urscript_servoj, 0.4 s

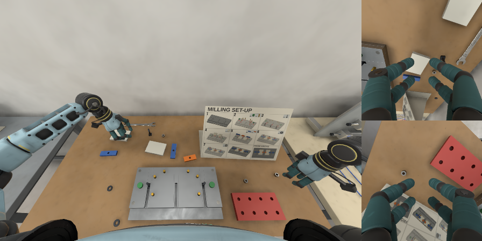R joints 103 117 -116 129 76 -83 -111, 272 -449 159, 0 0 -100, -57 82 0, 22, tips 19 -19 131, 19 19 131, -19 19 131, -19 -19 131. L joints 50 63 -55 99 -94 81 39, 474 274 160, 3 -28 -96, 99 15 -2, 24, tips 19 20 131, 19 -20 131, -19 -20 131, -19 20 131. Torso joints 822. Base. Head 0 50. Camera 130 0 668, 65 0 -76, 0 -100 0
servoj([1.7921, 2.0499, -2.0184, 2.2439, 1.3334, -1.4425, -1.9447]) # right
rq_move(204) # right
set_thumb([0.019, -0.019, 0.131]) # right
set_index([0.019, 0.019, 0.131]) # right
set_middle([-0.019, 0.019, 0.131]) # right
set_ring([-0.019, -0.019, 0.131]) # right
servoj([0.8643, 1.0968, -0.9635, 1.7326, -1.6410, 1.4075, 0.6733]) # left
rq_move(200) # left
set_thumb([0.019, 0.020, 0.131]) # left
set_index([0.019, -0.020, 0.131]) # left
set_middle([-0.019, -0.020, 0.131]) # left
set_ring([-0.019, 0.020, 0.131]) # left
set_torso([0.822])
set_base([0.000, 0.000, 0.0000])
set_head([-0.0015, 0.8681])

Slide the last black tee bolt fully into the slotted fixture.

servoj([1.7915, 2.0535, -2.0176, 2.2460, 1.3335, -1.4428, -1.9461]) # right
servoj([0.9659, 0.6786, -0.9995, 1.2499, -1.6884, 1.3354, 0.5314]) # left
set_base([0.000, 0.000, -0.0001])
